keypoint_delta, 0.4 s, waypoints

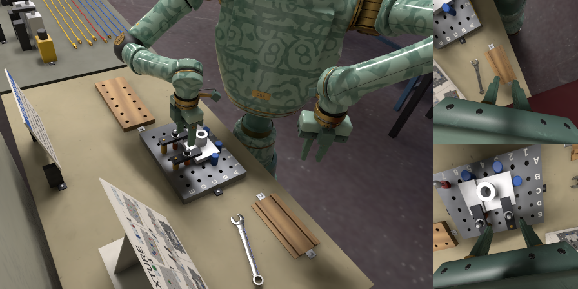R -26 676 729, 1 100 -1, 54 -1 -84, 57. L 297 571 577, 1 100 0, 100 -1 -8, 27. Base. Camera 1681, 7 69 72, 99 -10 0

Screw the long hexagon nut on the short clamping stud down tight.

R443445545480500493518501515 L500500500 B500500500
